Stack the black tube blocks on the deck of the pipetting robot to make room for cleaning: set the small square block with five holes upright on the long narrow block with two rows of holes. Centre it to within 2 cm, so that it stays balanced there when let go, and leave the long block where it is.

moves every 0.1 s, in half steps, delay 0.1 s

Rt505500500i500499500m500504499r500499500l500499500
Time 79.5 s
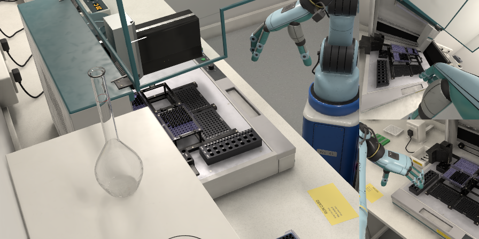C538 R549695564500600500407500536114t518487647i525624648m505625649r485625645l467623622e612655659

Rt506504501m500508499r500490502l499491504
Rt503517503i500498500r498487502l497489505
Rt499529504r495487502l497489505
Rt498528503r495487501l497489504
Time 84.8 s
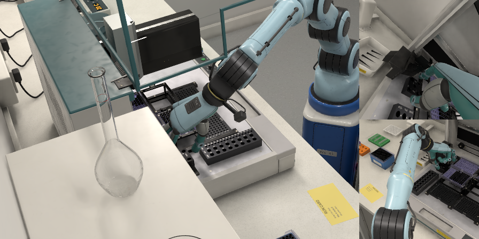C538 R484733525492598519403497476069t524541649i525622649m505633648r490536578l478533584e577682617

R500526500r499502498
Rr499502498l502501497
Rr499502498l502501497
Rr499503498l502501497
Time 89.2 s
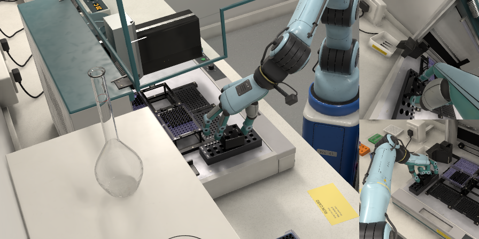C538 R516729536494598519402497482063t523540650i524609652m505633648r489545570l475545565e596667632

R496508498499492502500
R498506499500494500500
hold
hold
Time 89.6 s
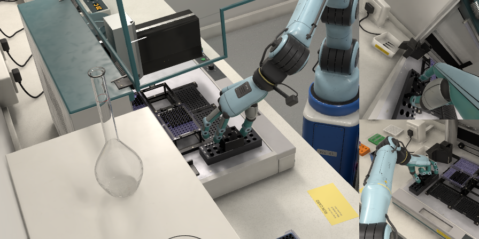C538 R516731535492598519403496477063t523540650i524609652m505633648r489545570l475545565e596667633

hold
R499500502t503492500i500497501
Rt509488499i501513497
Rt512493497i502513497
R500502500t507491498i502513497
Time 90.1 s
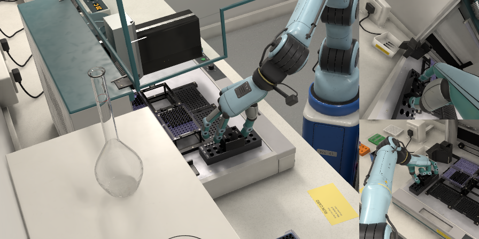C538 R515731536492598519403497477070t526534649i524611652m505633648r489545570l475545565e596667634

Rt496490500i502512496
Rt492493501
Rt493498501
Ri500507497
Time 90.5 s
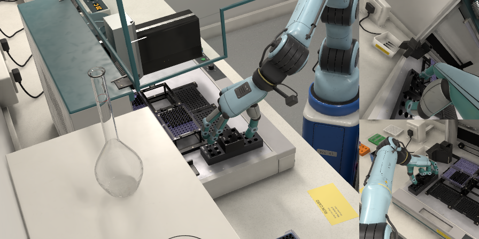C538 R515731536492598519403497477090t528523648i526629647m505633648r489545570l475545565e596667633

Ri500506497
Rt499501500i500506497
Ri500505497
hold
hold
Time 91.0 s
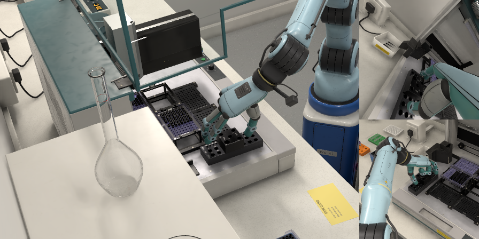C538 R515731536492598519403497477091t524525649i526634644m505633648r489545570l475545565e596667633

hold
R500484500
R502466501
R504438502
R513420505
R542416518
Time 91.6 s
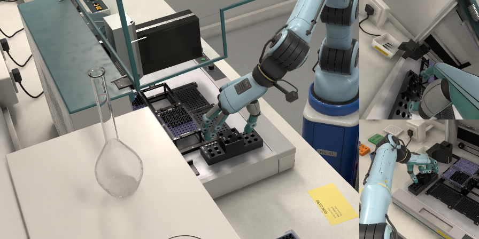C538 R516727536492598519403497477091t524525649i526634644m505633648r489545570l475545565e596666634

R576424532
R605438545
R617448549
R617456549
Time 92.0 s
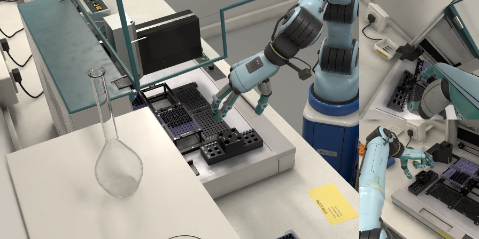C538 R525714540492598518403496477091t524525649i526634644m505633648r489545570l475545565e602662640

R607462546
R587470538
R563480527
R537488515
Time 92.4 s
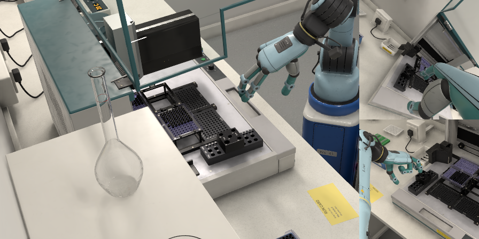C538 R543707548491598518403496477091t524525649i526634644m505633648r489545570l475545565e610658652

R517496507
hold
hold
hold
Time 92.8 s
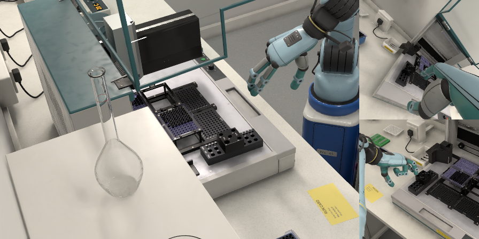C538 R548706550492598518403496477091t524525649i526634644m505633648r489545570l475545565e612657654

hold
hold
hold
hold
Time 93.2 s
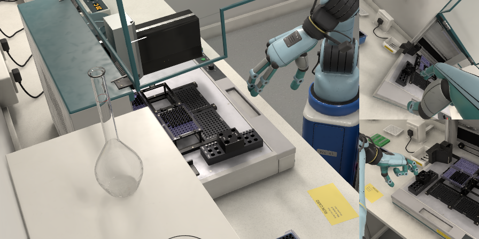C538 R548706549492598519403497477091t524525649i526634644m505633648r489545570l475545565e612657654

hold
hold
hold
hold
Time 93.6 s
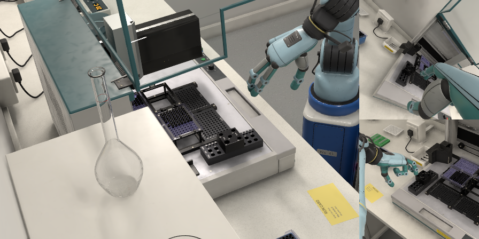C538 R548706549492598519403497477091t524525649i526634644m505633648r489545570l475545565e612657654

done
